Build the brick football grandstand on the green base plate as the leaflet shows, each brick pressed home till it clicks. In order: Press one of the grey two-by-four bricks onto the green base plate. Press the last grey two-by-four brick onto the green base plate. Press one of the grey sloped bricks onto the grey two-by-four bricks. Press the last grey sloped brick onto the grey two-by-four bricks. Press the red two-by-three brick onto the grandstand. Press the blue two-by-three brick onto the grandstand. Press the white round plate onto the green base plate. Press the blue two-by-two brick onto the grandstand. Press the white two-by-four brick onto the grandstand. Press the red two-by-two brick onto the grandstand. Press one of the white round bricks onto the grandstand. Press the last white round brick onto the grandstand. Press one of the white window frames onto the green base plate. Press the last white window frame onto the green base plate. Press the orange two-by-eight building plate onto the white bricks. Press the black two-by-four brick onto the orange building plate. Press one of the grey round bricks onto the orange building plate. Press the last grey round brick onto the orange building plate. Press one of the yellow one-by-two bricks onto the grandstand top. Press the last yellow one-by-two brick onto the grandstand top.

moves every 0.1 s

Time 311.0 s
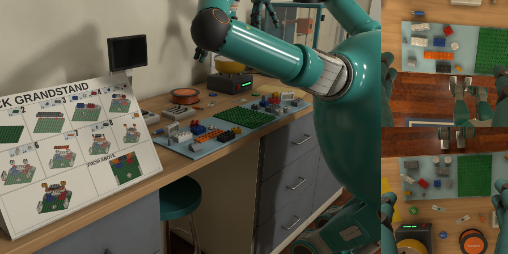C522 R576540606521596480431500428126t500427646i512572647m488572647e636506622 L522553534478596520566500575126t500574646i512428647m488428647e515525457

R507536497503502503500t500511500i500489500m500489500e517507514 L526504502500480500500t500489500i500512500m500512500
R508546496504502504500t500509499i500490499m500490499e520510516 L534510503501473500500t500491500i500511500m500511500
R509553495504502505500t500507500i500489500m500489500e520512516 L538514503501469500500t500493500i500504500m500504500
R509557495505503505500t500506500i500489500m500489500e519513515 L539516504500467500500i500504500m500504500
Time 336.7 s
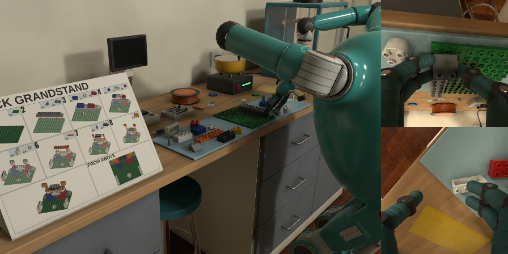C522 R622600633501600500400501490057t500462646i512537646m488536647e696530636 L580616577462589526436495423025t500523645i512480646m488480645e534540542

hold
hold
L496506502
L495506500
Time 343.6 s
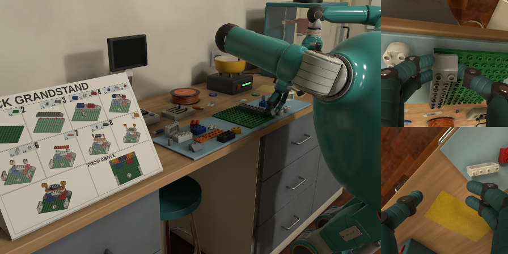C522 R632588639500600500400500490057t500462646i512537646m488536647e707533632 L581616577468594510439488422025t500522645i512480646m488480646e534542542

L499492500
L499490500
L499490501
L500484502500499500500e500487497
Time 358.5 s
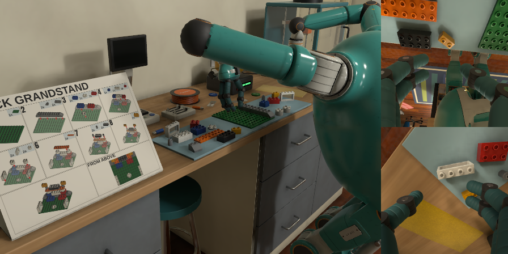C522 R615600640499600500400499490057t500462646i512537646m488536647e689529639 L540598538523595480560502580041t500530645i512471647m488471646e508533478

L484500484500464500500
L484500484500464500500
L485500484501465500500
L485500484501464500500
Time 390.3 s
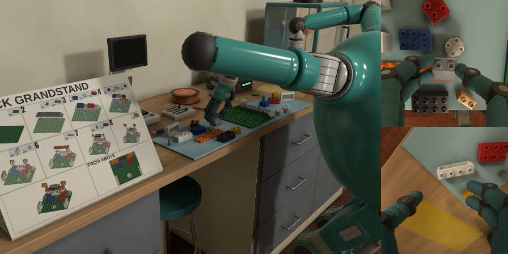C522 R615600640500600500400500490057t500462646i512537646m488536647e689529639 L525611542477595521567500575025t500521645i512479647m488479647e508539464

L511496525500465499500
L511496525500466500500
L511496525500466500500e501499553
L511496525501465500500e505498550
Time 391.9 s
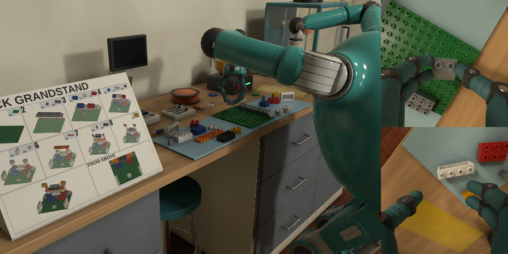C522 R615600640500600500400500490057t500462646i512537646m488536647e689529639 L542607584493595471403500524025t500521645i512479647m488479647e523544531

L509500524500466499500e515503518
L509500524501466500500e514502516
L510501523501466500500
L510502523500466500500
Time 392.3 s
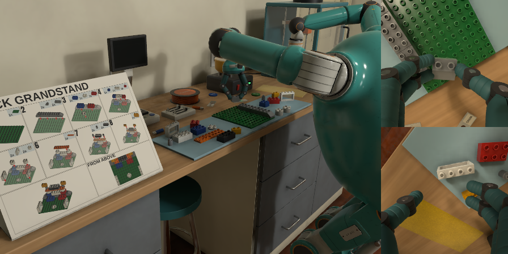C522 R615600640500600500400500490057t500462646i512537646m488536647e689529639 L547607595508595471404500473025t500521645i512479647m488479647e529545538

L509504523500466500500
L508506522501468500500
L507508516501475500500
L505509511500484500500
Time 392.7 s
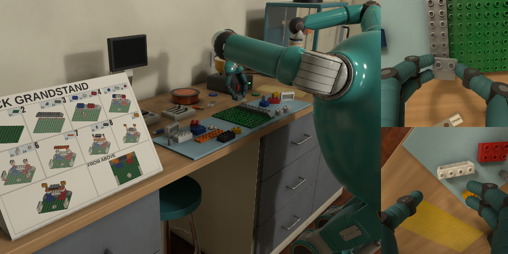C522 R615600640500600500400500490057t500462646i512537646m488536647e689529639 L551609604520595477426500433025t500521645i512479647m488479647e533548543

L502506506500492500500
hold
hold
hold
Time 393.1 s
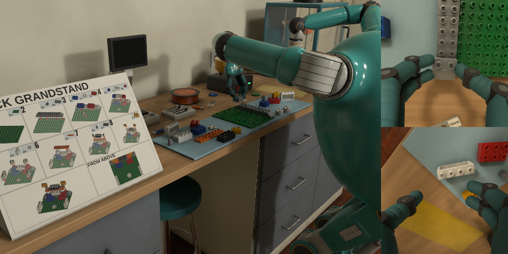C522 R615600640500600500400500490057t500462646i512537646m488536647e689529639 L551611605522595479431500428025t500521645i512479647m488479647e534549543

hold
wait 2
L497504500500499499500
L496509501500498499500
L497513501500498499500
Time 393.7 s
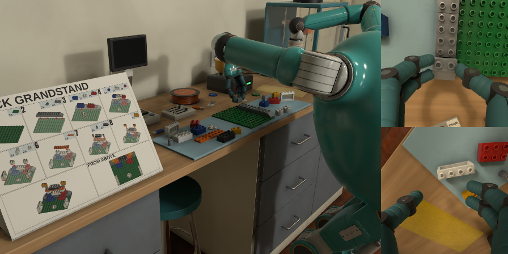C522 R615600640500600500400500490057t500462646i512537646m488536647e689529639 L550612605523595479432501427025t500521645i512479647m488479647e534550543

L500514500
L500511498
L501507497
L500504497
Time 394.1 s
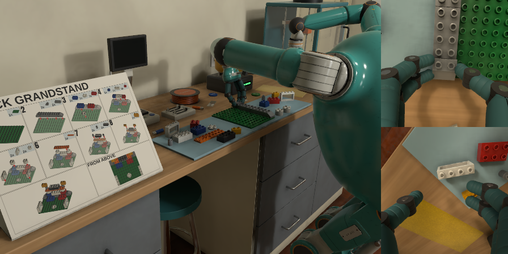C522 R615600640500600500400500490057t500462646i512537646m488536647e689529639 L550617605523595480432501427025t500521645i512479647m488479647e533553543

hold
L501502499
L502502500
L503502501
L503503502
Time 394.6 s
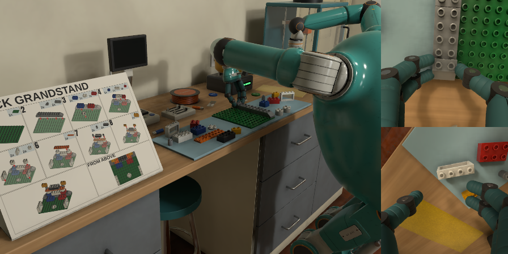C522 R615600640500600500400500490057t500462646i512537646m488536647e689529639 L550617605523595480432501426025t500521645i512479646m488479647e533553543

L502502501t500475489m500522491
L500502499
L500505499
L500507499
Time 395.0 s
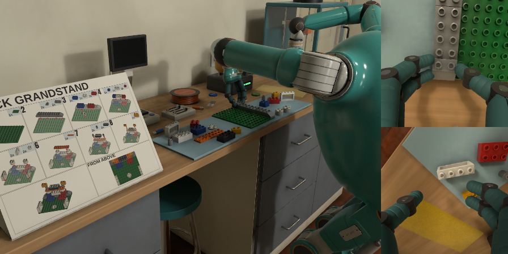C522 R615600640500600500400500490057t500462646i512537646m488536647e689529639 L550617605523595480432501427025t500521645i512479646m488479647e533553543

L500511500
L501514500
hold
hold
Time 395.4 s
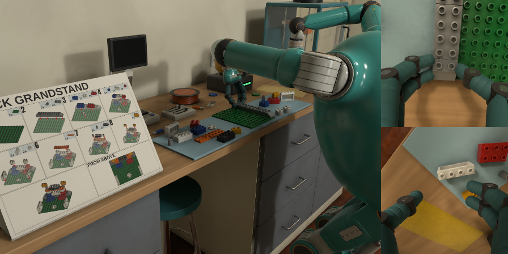C522 R615600640500600500400500490057t500462646i512537646m488536647e689529639 L550618605523595480432501427025t500522645i512480646m488480646e533554543

R493503496 L500506499t500486495i500511497m500511497
R485505491 L500501499t500499500i500500501m500500501
R475508485 L500500499t500501500i500499500m500499500
R468511480 Lt500503500i500498500m500498500
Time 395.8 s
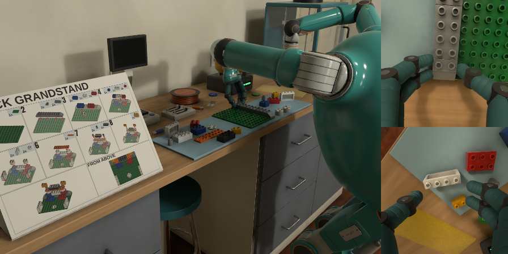C522 R607603635500600500400500490057t500462646i512537646m488536647e683528640 L550618605523595480432501427029t500524645i512478647m488477647e533553543

R465512477 Lt500503499i500497499m500497499
R467511478500500500500e460497503 L500499500t500507500i500493500m500492500
R475509483e468496500 L499490499i500492500m500493500
R484506489500500500500 L497481495501500501500t500504501i500495500m500495500
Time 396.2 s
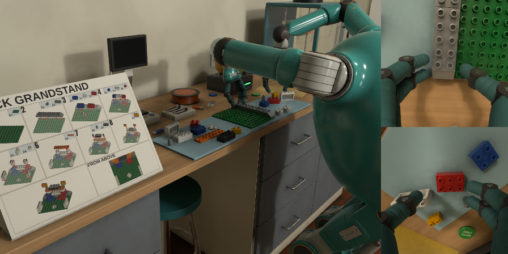C522 R595607627500600500400500490057t500462646i512537646m488536647e666527641 L550616604523595480432501427042t500530645i512471646m488471647e533553543

R492502494 L489477481502500502500t500508501i500491500m500492500
L479478466503500503500m500493500
L472484456504501504500t500506500
L470491452504501505500
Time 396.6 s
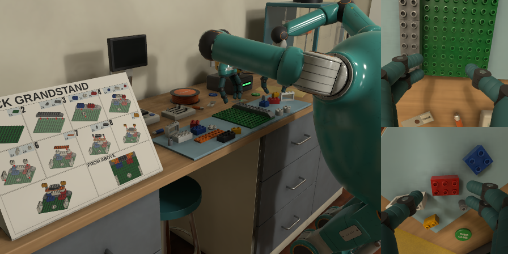C522 R594608626500600500400500490057t500462646i512537646m488536647e664527641 L541608589518597485431501427056t500537646i512464646m488464647e520545528

L469495450504501505500
L470498450504501504500
L470499450504500504500
L469501450504500505500
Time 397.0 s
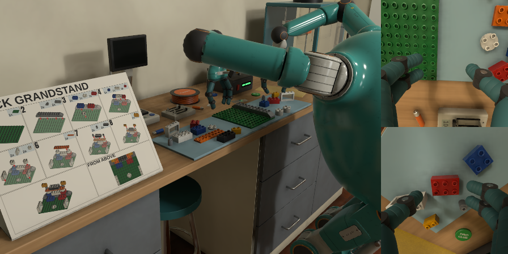C522 R594608626500600500400500490057t500462646i512537646m488536647e664527641 L528607568511599491431501428057t500538645i512464646m488464647e509541503

L469502450504501505500
L469503451504501505500
L471503453504500505500
L474504458503500504500e503496450
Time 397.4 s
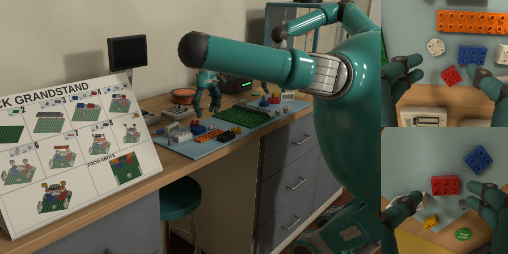C522 R594608626500600500400500490057t500462646i512537646m488536647e664527641 L515608547503600498430501428057t500538645i512464646m488464647e506540477

L481503468502501503500e505494462
L487502479502501502500
R500501501 L493501490
hold
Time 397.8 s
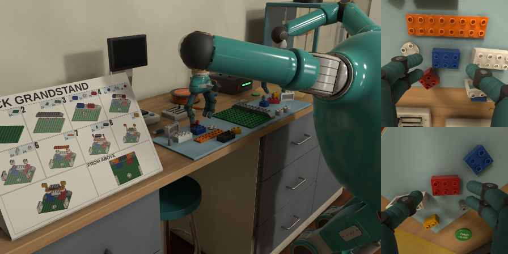C522 R594608626500600500400500490057t500462646i512537646m488536647e664527641 L510609539501600501430501429057t500538645i512464646m488464647e508539465

hold
hold
R500506499
R500513499
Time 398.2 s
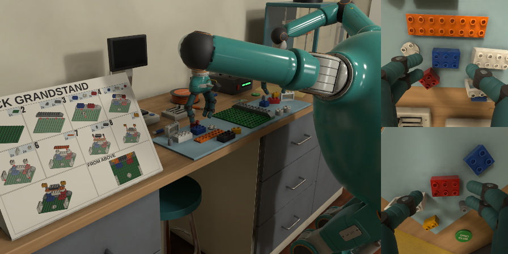C522 R594610626500600500400500490057t500462646i512537646m488536647e664527641 L510609539501600500430501429057t500538645i512464646m488464647e508539465

R500518499
R500520500t500504500i500496500m500496500
R500516500t500505500i500495500m500495500
R501511500t500505500m500495500
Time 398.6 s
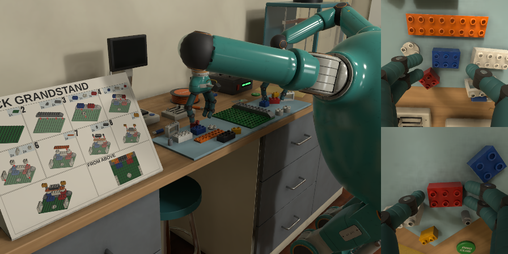C522 R594617626500600500400500490051t500466646i512534646m488533647e662530642 L510609539501600500430501429057t500538645i512464646m488464647e508539465

Rt500505500i500495500m500495500
R500501500t500505500i500495500m500495500
Rt500506500i500495500m500495500
Rt500502499i500499500m500499499
Rt500510497i500494499m500493498
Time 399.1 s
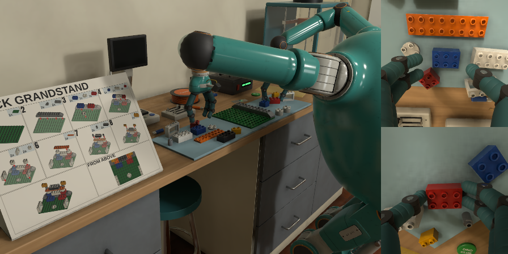C522 R594617626500600500400500490044t500469646i512530647m488530647e662531643 L510609539501600500430501429057t500538645i512464646m488464647e508539465

Rt500519494i500487497m500486496
Rt500525492i500481495m500481495
Rm500481495
R500499500t500526491i500479494m500478494
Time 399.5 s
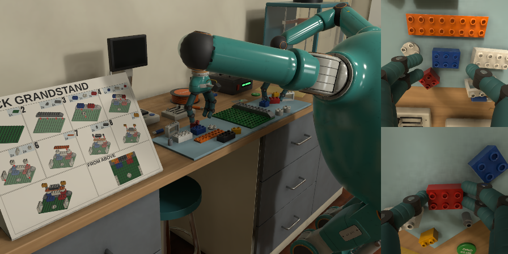C522 R594617626500600500400500490041t500471645i512530646m488530646e661531643 L510609539501600500430501429057t500538645i512464646m488464647e508539465

R500491499500501500500t500527490i500478493m500477493
R498482496500502500500i500477493
R491475485501507500500
R484473473500514500500e482482492
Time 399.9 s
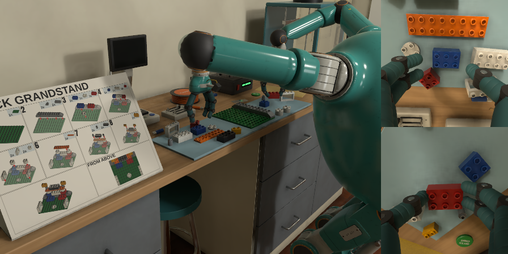C522 R592609621500600500400500498041t500471645i512530646m488529646e661528642 L510609539500600500430500429057t500538645i512464646m488464647e508539465

R478477462500519500500
R474484455500523500500
R472490452500525500500
R471494451500525501500e455486480
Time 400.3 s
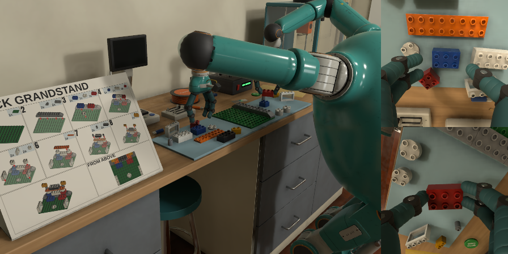C522 R581603602500600500405500532041t500471645i512530646m488529646e646521636 L510609539501600500430500429057t500538645i512464646m488464647e508539465

R472499451500525500500e454487476
R472502452500525500500e455491474
R474507456500523501500e459496475
R479510463500519501500e465499477 L500500500
